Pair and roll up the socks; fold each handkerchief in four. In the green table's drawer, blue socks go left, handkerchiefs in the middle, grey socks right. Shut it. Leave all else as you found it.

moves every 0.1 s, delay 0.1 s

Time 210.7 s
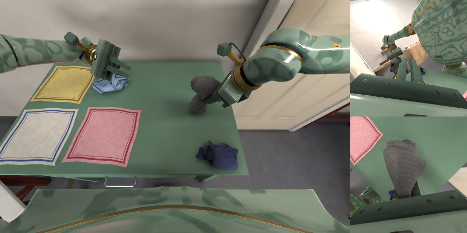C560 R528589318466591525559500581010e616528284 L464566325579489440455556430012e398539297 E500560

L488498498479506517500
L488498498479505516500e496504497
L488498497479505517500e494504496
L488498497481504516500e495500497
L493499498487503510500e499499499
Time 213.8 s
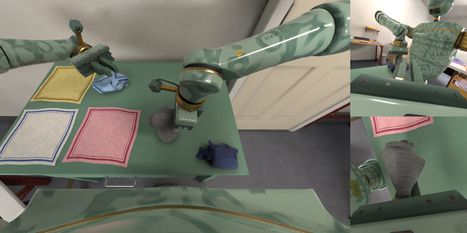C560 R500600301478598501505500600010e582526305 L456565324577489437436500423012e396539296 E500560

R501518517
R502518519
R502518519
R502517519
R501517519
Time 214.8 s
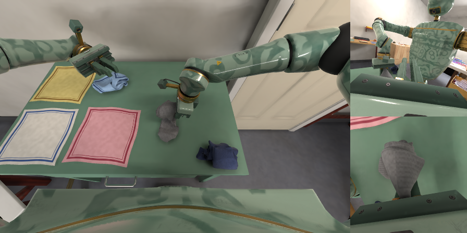C560 R502619321478598501505500600010e580539306 L456565324577489437436500423012e396539296 E500560

R501513513
R501512512
R501511511
R501510509
R501508507
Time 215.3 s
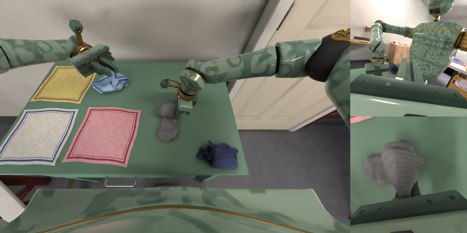C560 R502626328478597501505500600010e578543306 L456565324577489437436500423012e396539296 E500560

R500506505
R500503502
hold
hold
hold
R500500501497500500500
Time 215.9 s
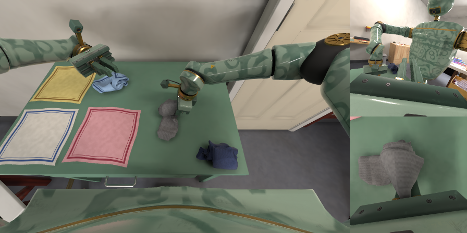C560 R502628329478597501505500600010e577544306 L456565324577489437436500423012e396539296 E500560

R501500501494500501500
R501500500491500501500
R500499500488499501500
R500499500486499501500
R500499500486500501500
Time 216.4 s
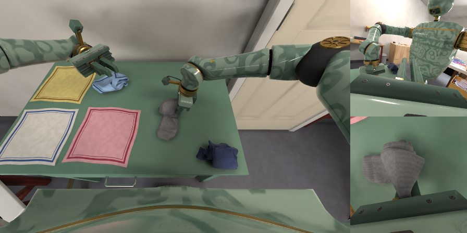C560 R502627329476596486505516599010e575547306 L456565324577489437436500423012e396539296 E500560

R500499501486500501500
R500499500486500501500
R500498500486500501500
R500498501486500501495
R501499501486500500500
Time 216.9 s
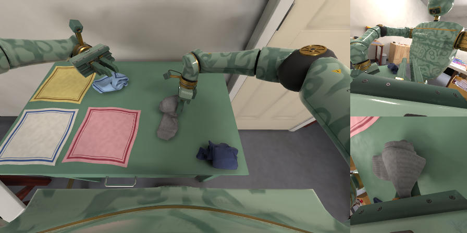C560 R502627330474588461504541591009e566552306 L456565324577489437436500423012e396539296 E500560

R501499500487500500500
R500498500489500501500
R500498500492500501500
hold
hold
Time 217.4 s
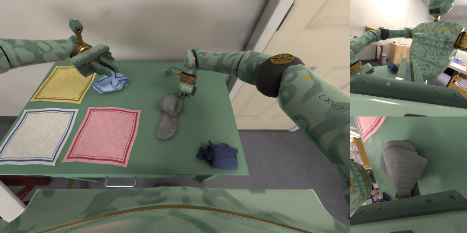C560 R502626330472579445503558581009e557555306 L456565324577489437436500423012e396539296 E500560

R500500499499500500500
hold
hold
R500498498500500500510
R500497497500500500518
